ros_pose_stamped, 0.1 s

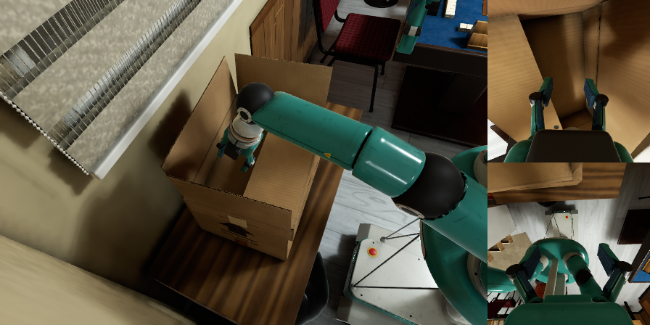R 423 -117 613, 0 0 -100, 0 -100 0, 96. L 709 152 398, 33 -1 -94, 94 -11 33, 56. Camera 466 476 988, 30 -46 -83, -90 -41 -10
right_pose: {position: {x: 0.4228, y: -0.1166, z: 0.6126}, orientation: {x: 1.000, y: 0.000, z: 0.000, w: 0.000}}
right_gripper: {position: 0.0960}
left_pose: {position: {x: 0.7088, y: 0.1517, z: 0.3982}, orientation: {x: 0.735, y: 0.657, z: 0.122, w: 0.115}}
left_gripper: {position: 0.0560}

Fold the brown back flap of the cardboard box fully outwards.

right_pose: {position: {x: 0.4227, y: -0.1165, z: 0.6126}, orientation: {x: 1.000, y: 0.000, z: 0.000, w: 0.000}}
left_pose: {position: {x: 0.7267, y: 0.1512, z: 0.3766}, orientation: {x: 0.677, y: 0.711, z: 0.140, w: 0.126}}
